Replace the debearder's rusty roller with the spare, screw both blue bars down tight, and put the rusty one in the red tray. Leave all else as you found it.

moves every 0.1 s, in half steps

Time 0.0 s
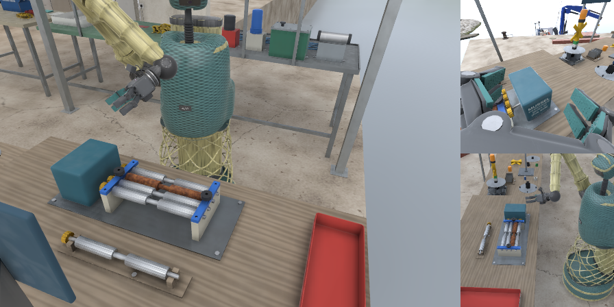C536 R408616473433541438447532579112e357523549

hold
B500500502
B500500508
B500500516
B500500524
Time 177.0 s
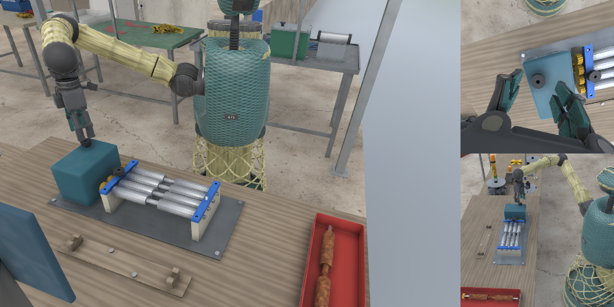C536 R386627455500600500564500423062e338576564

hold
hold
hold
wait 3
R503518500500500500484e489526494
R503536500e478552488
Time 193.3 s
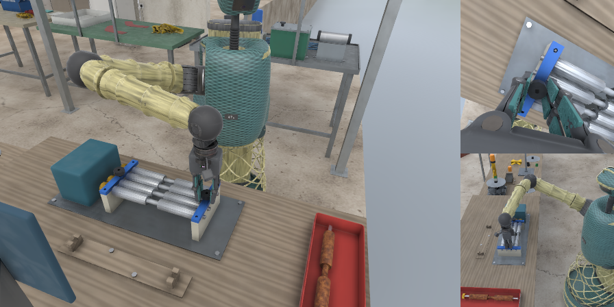C536 R489647407500600500404500526031e392585477

R501498499500604500500
R501498499501604501500e508474509
R501498499500604503500
R501498499500606503500e514468509
R501498499501608501500
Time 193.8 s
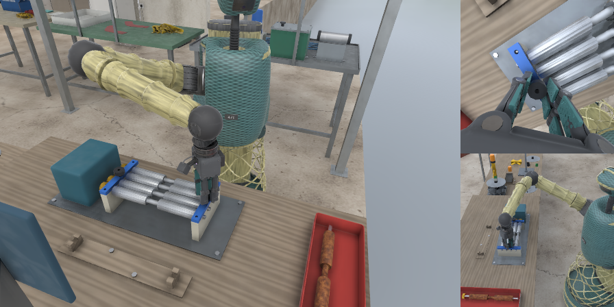C536 R489647407500600500468500595031e394578479

R501498499501608501500e517466509
R501498499501608501500
R501498499501610501500e518466511
R501498499501610501500
R501498499500610500500e522462512
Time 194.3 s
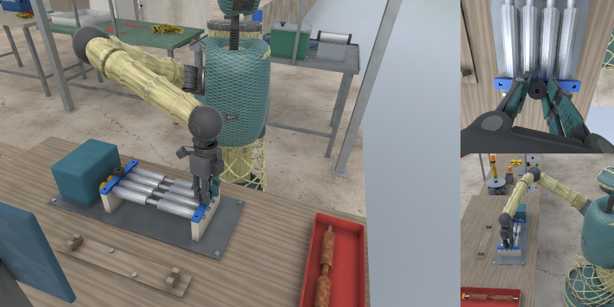C536 R489647407500600500564500577031e398568482

R501498499500610500500
R501498499500608500500e526460514
R501498499500608500500e526462514
R501498499500608500500
R501498499500608500500e535456517
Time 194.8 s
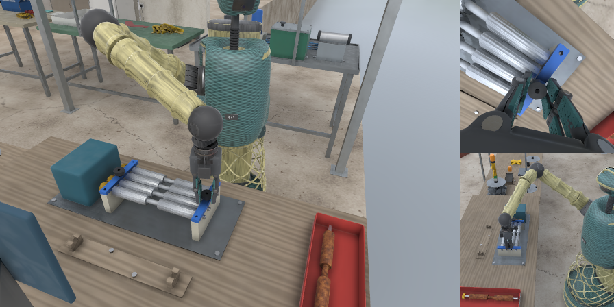C536 R489647407500600500599500486031e405557486

R501498499500608500500e537458517
R501498499500608500500e542456519
R501498499500608500500e546456521
R501498499499610501500e550454519
R501498499499610501500
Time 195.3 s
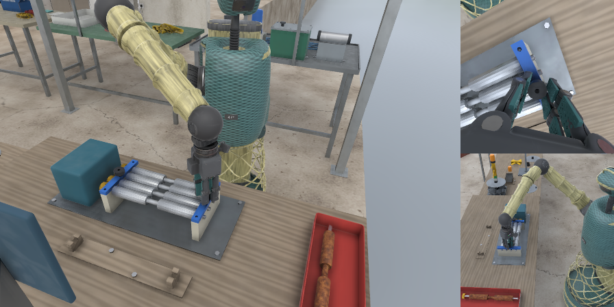C536 R489647407500600500540500408031e416546492

R501498499500608500500e561456523
R501498499500608500500e564460523
R501498499500608500500e568460522
R501498499501608501500e574462522
R503498497501608501500e577466522
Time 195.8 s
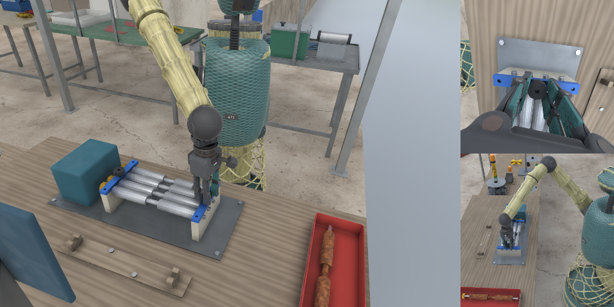C536 R489647407500600500443500418031e434534498

R503496497500588500500
R503496497500544500500
R501496499500512500500
hold
hold
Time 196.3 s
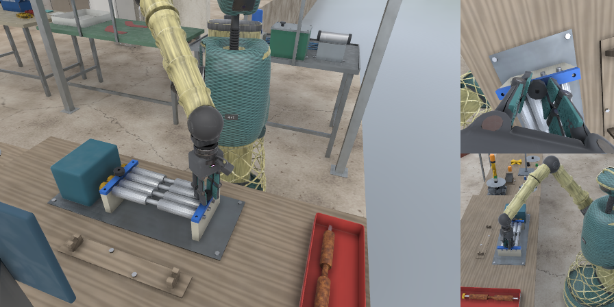C536 R489647407500600500421500439031e443531500

R503496497499498501511
hold
hold
hold
R499500501500480500500e476508495
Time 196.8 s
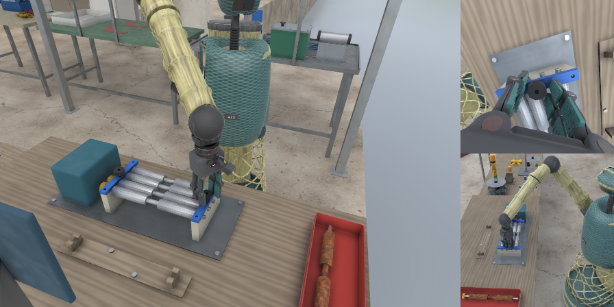C536 R489647407500600500422499437042e443531501

R499502501501438499500
R496502501501404499500e426532478
R500500500500392500500
R503500500500392500500e429540475
R503500500500392500500
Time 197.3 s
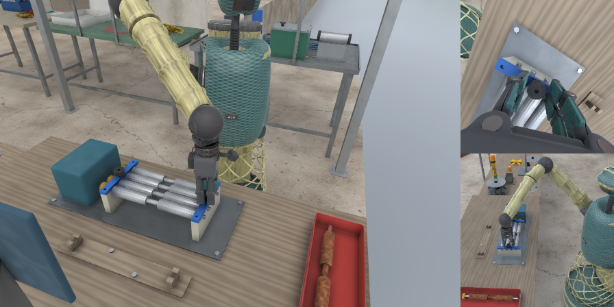C536 R489647407500600500501500400042e427538495

R499502499500392500500e435546476
R499500501500392500500
R501500501501392499500e447546478
R501500501501392499500e452548476
R500502500500392500500e456548478
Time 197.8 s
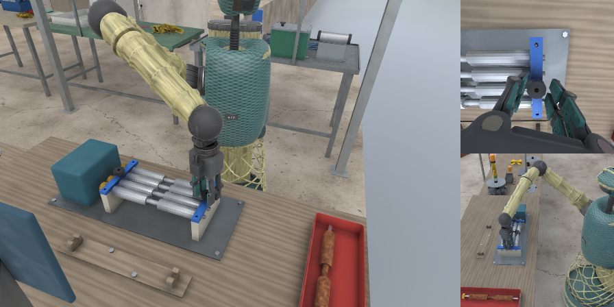C536 R489647407500600500586500449042e411551489

R500500500500392500500
R501500501500392500500e466544480
R501500501500394500500e466546480
R500502500500394500500
R500500500500392500500e477542483
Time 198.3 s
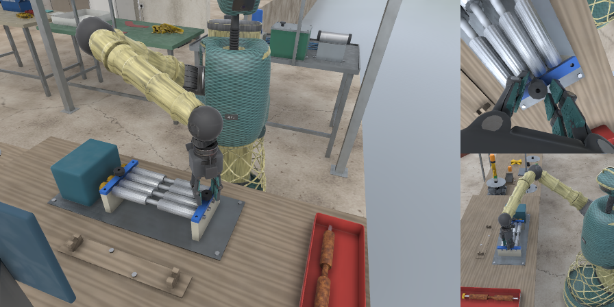C536 R489647407500600500589500546042e402562484

R503498500500392500500
R500502500500392500500e478542485
R501502501500392500500
R501500501500392500500e482538486
R501498501500392500500
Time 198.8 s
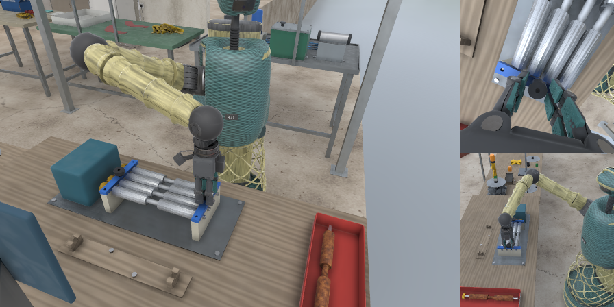C536 R489647407500600500507500600042e396573481

R500500500500392500500e486536488
R500500500500392500500
R500502500500394500500e489534488
R501500501500396500500
R501502501501398499500e492532488
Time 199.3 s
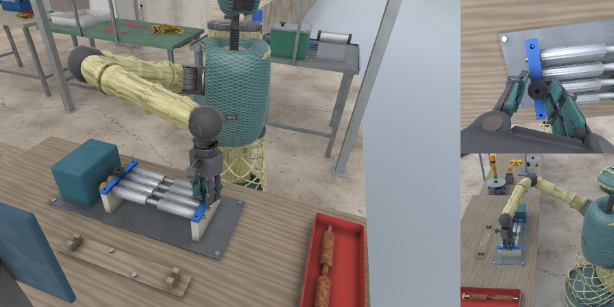C536 R489647407500600500420500560042e393581478

R501500501500398500500
R501500499500398500500e493530490
R500498500500398500500
R500502500500396500500e493528493
R500500500500396500500
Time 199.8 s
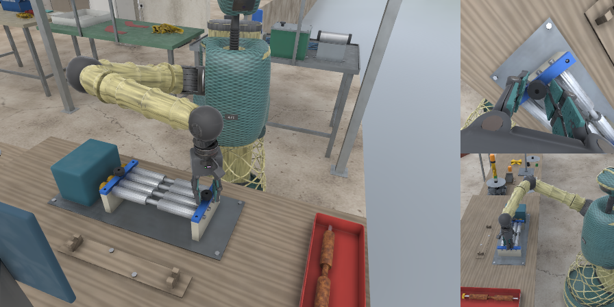C536 R489647407500600500405500468042e391589476

R501500501501398499500e496526493
R503498500500402500500
R500500500500436500500e497518494
R501500501500476500500
hold
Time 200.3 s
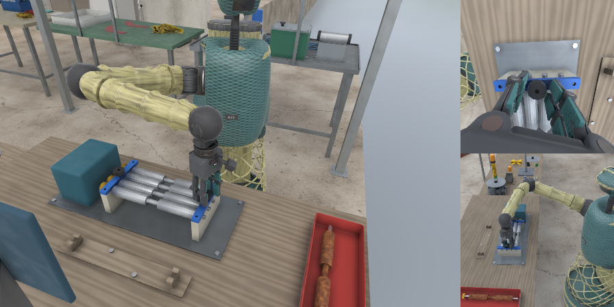C536 R489647407500600500438500421042e390594474

hold
R500500500500500500460
R500500500500500500460
R500500500500500500460
hold
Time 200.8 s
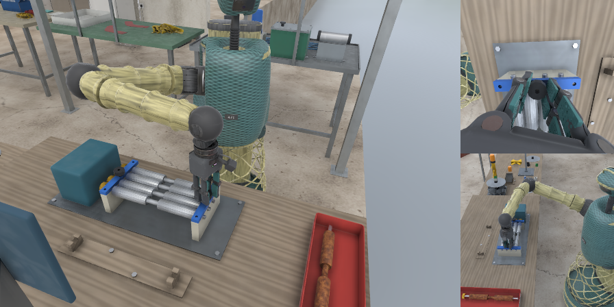C536 R489647407500600500438500421029e390594474

R501498499500506500500
R501498499500540500500
R501500499500578500500e504482504
R501500499500598500500
R500498500500602500500e505478506
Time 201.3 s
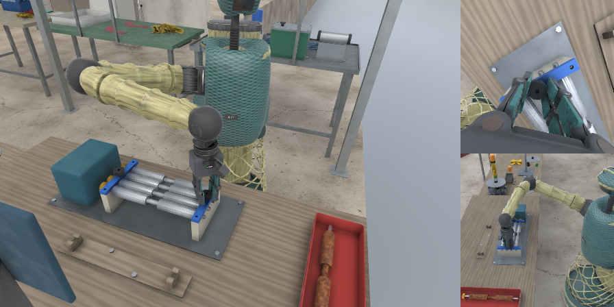C536 R489647407500600500405500468029e391590475

R500498500500604500500
R500498500500604500500e505476506
R501498499501602501500
R501498499501602501500e510472508
R501498499501604501500e510476508
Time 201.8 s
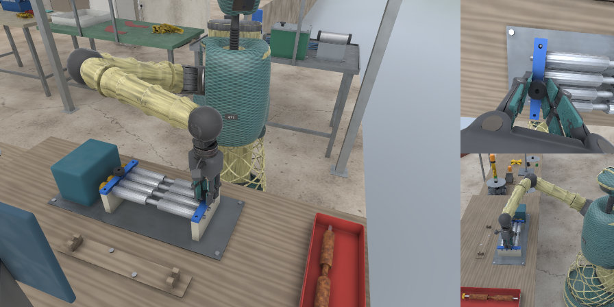C536 R489647407500600500420500560029e392583477

R501498499501606501500
R501498499501608501500e512468508
R501498499500608503500
R501498499501606501500e517466509
R501498499501606501500e517470509
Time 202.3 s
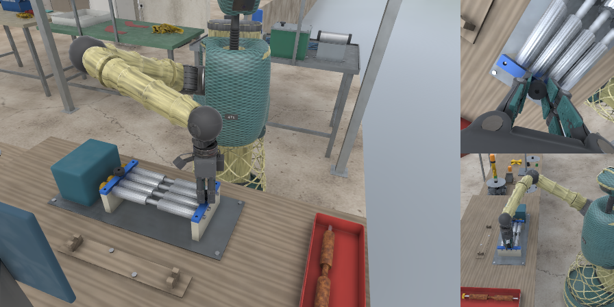C536 R489647407501600500508500600029e395575480

R501498499501608501500
R501498499501608501500e521462511
R501498499501608501500
R501498499501608501500e525464510
R501498499501608501500
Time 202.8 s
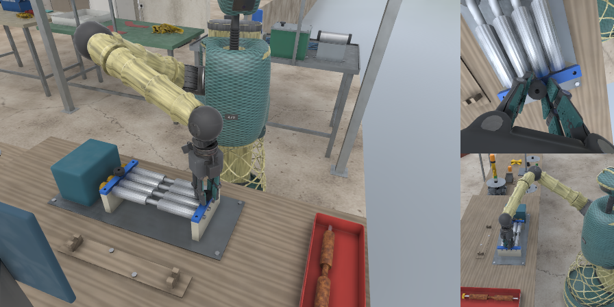C536 R489648407500600500589500546029e400565483

R501498499501608501500e529460514
R501498499500608500500
R501498499500608500500e533458516
R501498499500606500500
R501498499500606500500e540456517
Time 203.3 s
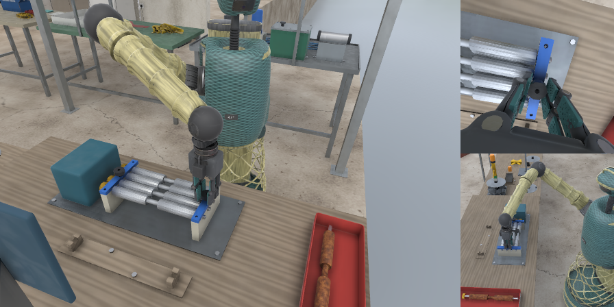C536 R489648408500600500586500449029e408554488

R501498499500608500500
R501498499500608500500e547456519
R501498499500608500500
R501498499500608500500e554458521
R501498499499608501500
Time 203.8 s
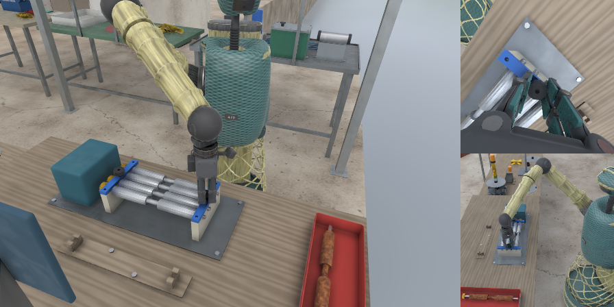C536 R489648408501600500502500400029e421542493

R501498499499606501500e567458523
R501498499500606503500
R501496499501608501500e575464523
R501496499501584501500
R501496499500540503500
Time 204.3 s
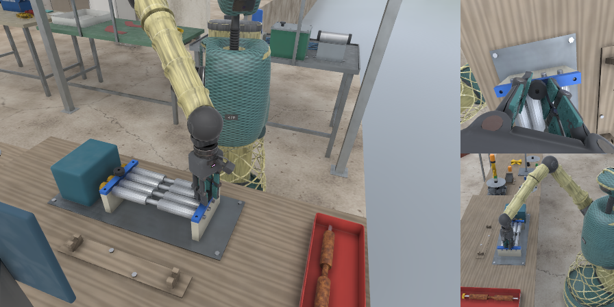C536 R489648408501600500425500434029e438532499

hold
hold
R501496499500500500513
hold
hold
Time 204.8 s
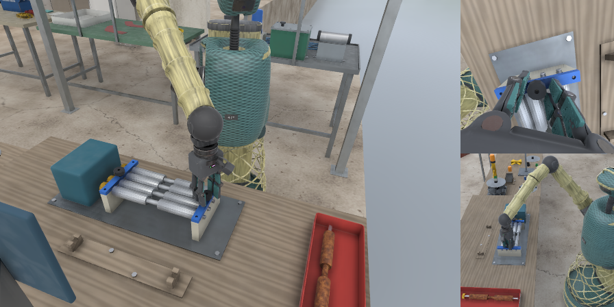C536 R489648407500600500424500436042e440532500

hold
R500500500500490500500
R500502500500454500500e464516487
R499502501501416501500e436530477
R497502500500396500500
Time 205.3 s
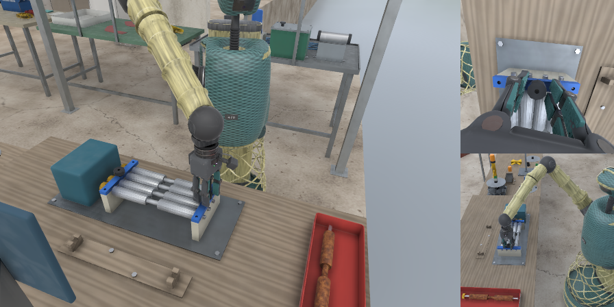C536 R489648407500600500458500409042e433535497

R500500500500392500500e430540477
R503498500500394500500
R500500500500394500500e440544476
R500500500500392500500
R500502500501392499500e446548476
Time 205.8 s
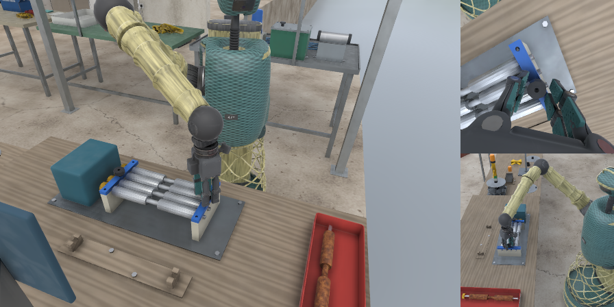C536 R489647407500600500555500417042e416546491

R501500501501394499500e452550476
R500500500500394500500e457548480
R501500501500392500500
R501500501500392500500e466544480
R501500501500394500500
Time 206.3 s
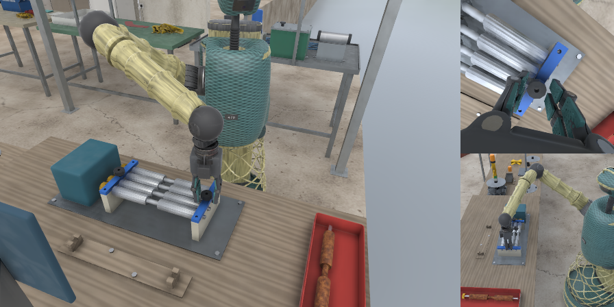C536 R489647407500600500600500502042e405558486

R500502500500394500500e471544483
R501500501500392500500
R500500500500392500500e477542483
R500500500500394500500
R500502500500394500500e481540485
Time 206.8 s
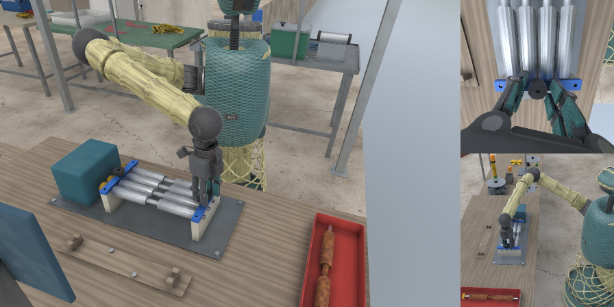C536 R489647407500600500552500586042e398569482

R503500500500392500500
R501500501501392499500e486536488
R501500501500394500500e486536488
R500500500500394500500
R500500500500392500500e489532488
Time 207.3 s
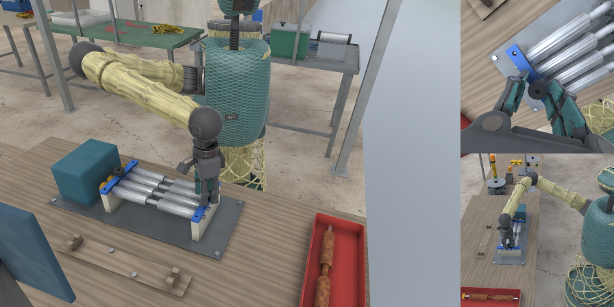C536 R489647407500600500455500589042e394579479

R501500501500392500500
R500502500500396500500e491532490
R503500500500398500500
R501500499500398500500e495528491
R500500500501398499500
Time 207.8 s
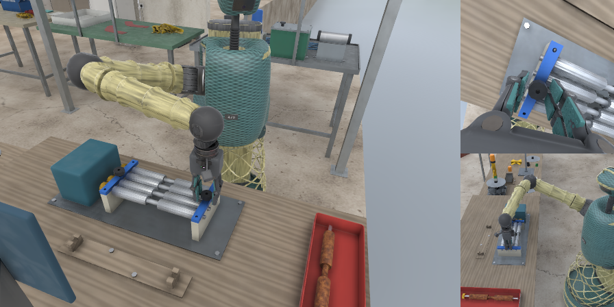C536 R489648407500600500401500512042e392586476

R500500500501398499500e493528493
R500500500500398500500
R501500501500398500500e496524493
R501498501500398500500
R501500501500424500500e496520496
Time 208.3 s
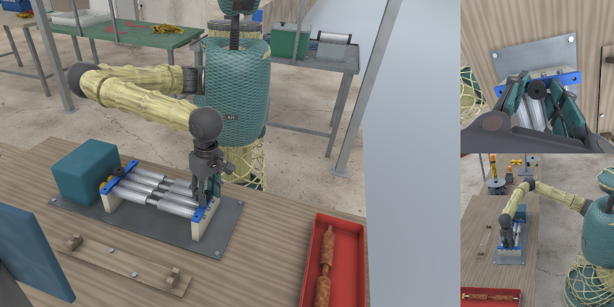C536 R489647407500600500432500427042e390593474

R501500501500466500500
R500500500500492500500
hold
R500500500500500500460
R501500501500500500460
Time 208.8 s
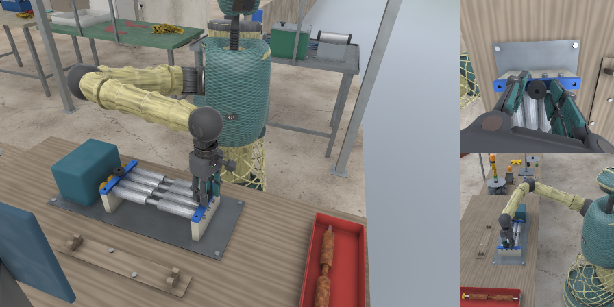C536 R489647407500600500438500421034e390594474

R501500501500500500460
hold
hold
R500500500500528500500
R500500500500570500500e503486503
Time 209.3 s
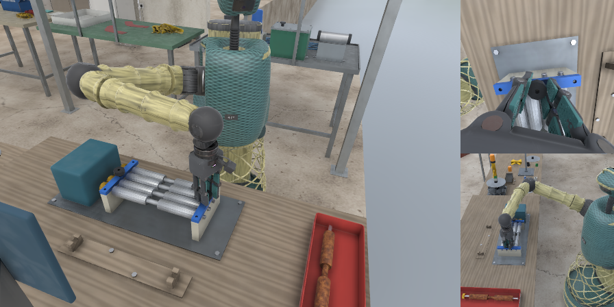C536 R489648407500600500427500432028e390594474

R501500499500594500500
R501500499500600500500e505478506
R501500499500602500500
R500500500500602500500e505476506
R500500500500602500500e505478506
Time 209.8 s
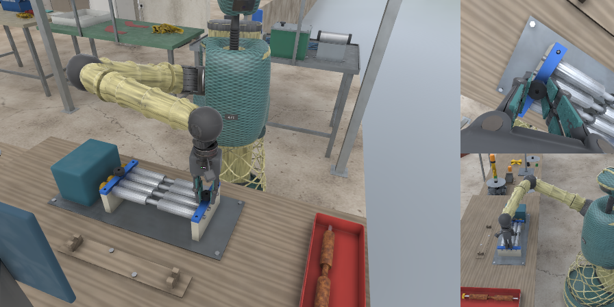C536 R489648407500600500402500519028e391587476

R501500499501602501500e508476506
R503500500501604501500
R503500500501606501500e510470508
R501500499501606501500e511474506
R501500499501606501500e512472508
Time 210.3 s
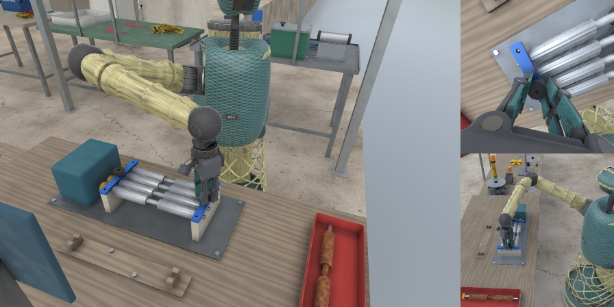C536 R489648407501600500462500593028e393580478

R501500499501608501500
R501500499501608501500e517466509
R501500499501608501500e518468508
R501500499501608501500e519466509
R501498499501608501500
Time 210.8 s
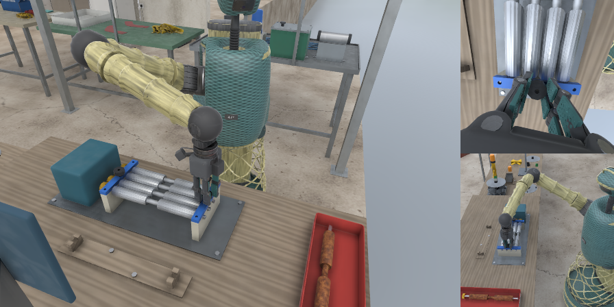C536 R489648407500600499559500581028e397571481

R501498499501606501500e524464511
R501498499501606501500
R501498499501608501500e526462511
R501498499500608500500
R501498499500608500500e532458514
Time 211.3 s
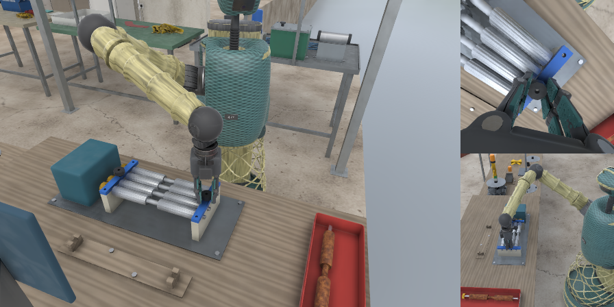C536 R489648407500600500600500494028e403560485

R501498499500608500500
R501498499500606500500e536458516
R501498499500606500500
R501498499500608500500e544456519
R501498499500608500500e547458519
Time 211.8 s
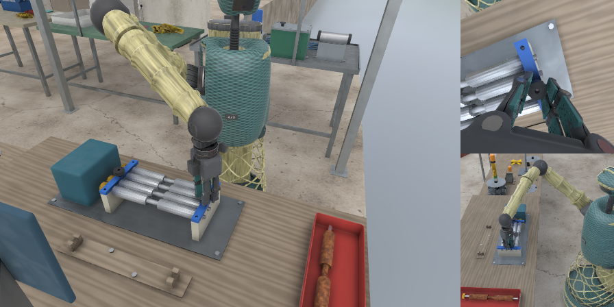C536 R489648407501600500548500412028e413549490

R501498499500608500500e553458519
R501498499501608501500
R501498499501606501500e563458521
R501498499500608503500e564460520
R501498499500610503500
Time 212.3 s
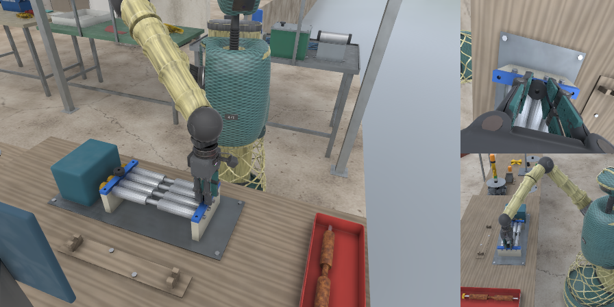C536 R489648407501600500453501412028e428538496

R501498499499598501500e570466523
R503496497499560501500
hold
hold
R501496499500508500521
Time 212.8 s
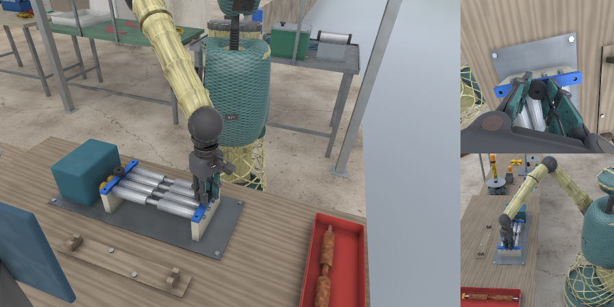C536 R489648407500600500426500432029e437533498

hold
hold
hold
hold
R500486500e509490510
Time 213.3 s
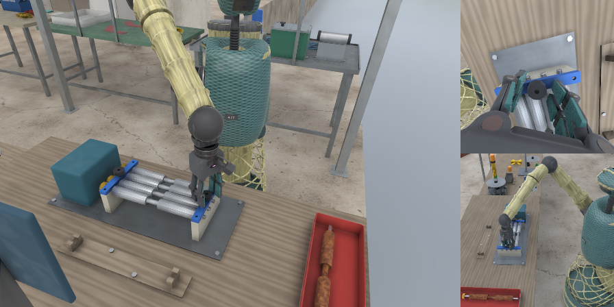C536 R489648407500600500424500435050e438533499

R500460500500498500505e524476524
R503428503491484502500e539456551
R504406507480466505509e523444573
R501394513468444510500
R499388514461424517506
